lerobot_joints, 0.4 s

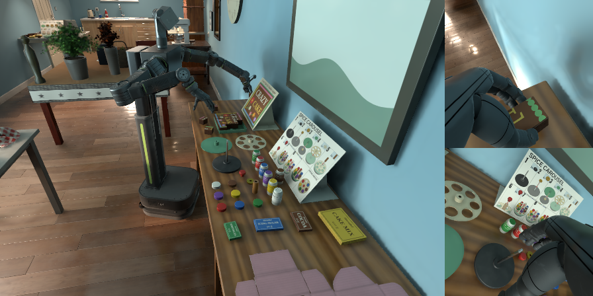R joints 126 104 -114 134 -108 72 -148, 393 -378 289, 0 0 -100, 100 0 0, 81, tips 13 -10 103, 18 89 104, 3 90 105, -11 90 102, -24 88 86. L joints 74 52 -101 56 57 -59 143, 608 527 74, 49 -5 -87, 31 -92 23, 32, tips 13 -17 104, 20 -61 105, 5 -61 105, -8 -33 52, -18 -33 47. Torso joints 774. Base. Camera 671 -1563 806, -12 84 -53, 99 16 2
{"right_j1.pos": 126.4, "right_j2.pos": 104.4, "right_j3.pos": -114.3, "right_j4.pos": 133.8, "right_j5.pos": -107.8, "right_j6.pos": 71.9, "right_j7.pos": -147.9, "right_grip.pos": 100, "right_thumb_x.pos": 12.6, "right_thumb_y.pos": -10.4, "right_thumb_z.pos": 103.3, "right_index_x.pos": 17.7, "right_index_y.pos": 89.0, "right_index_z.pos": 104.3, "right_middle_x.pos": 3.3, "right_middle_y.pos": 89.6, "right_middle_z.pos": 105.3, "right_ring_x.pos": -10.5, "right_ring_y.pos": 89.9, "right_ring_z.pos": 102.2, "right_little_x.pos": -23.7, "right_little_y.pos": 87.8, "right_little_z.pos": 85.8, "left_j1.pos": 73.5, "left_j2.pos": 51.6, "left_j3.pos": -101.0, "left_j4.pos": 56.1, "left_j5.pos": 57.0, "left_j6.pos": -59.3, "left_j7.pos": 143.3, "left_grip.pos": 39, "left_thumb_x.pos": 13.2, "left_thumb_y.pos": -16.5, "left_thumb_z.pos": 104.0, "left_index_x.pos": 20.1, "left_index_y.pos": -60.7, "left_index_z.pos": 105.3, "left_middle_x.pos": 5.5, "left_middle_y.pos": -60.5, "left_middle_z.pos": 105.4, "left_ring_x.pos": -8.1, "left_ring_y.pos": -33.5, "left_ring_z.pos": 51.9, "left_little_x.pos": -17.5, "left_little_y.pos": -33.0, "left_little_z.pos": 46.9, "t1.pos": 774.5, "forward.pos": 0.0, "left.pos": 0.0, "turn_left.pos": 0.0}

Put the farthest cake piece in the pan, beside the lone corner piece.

{"right_j1.pos": 126.3, "right_j2.pos": 104.4, "right_j3.pos": -114.5, "right_j4.pos": 133.8, "right_j5.pos": -107.9, "right_j6.pos": 71.8, "right_j7.pos": -147.8, "right_grip.pos": 100, "right_thumb_x.pos": 12.5, "right_thumb_y.pos": -10.3, "right_thumb_z.pos": 103.3, "right_index_x.pos": 17.8, "right_index_y.pos": 89.0, "right_index_z.pos": 104.3, "right_middle_x.pos": 3.3, "right_middle_y.pos": 89.6, "right_middle_z.pos": 105.3, "right_ring_x.pos": -10.6, "right_ring_y.pos": 89.9, "right_ring_z.pos": 102.2, "right_little_x.pos": -23.7, "right_little_y.pos": 87.8, "right_little_z.pos": 85.8, "left_j1.pos": 81.7, "left_j2.pos": 62.7, "left_j3.pos": -103.4, "left_j4.pos": 85.4, "left_j5.pos": 51.4, "left_j6.pos": -66.9, "left_j7.pos": 146.0, "left_grip.pos": 20, "left_thumb_x.pos": 13.8, "left_thumb_y.pos": -23.8, "left_thumb_z.pos": 102.7, "left_index_x.pos": 19.7, "left_index_y.pos": -57.3, "left_index_z.pos": 104.7, "left_middle_x.pos": 5.3, "left_middle_y.pos": -56.2, "left_middle_z.pos": 104.2, "left_ring_x.pos": -8.1, "left_ring_y.pos": -33.5, "left_ring_z.pos": 49.6, "left_little_x.pos": -17.5, "left_little_y.pos": -33.5, "left_little_z.pos": 44.7, "t1.pos": 775.3, "forward.pos": -0.1, "left.pos": 0.1, "turn_left.pos": 0.0}
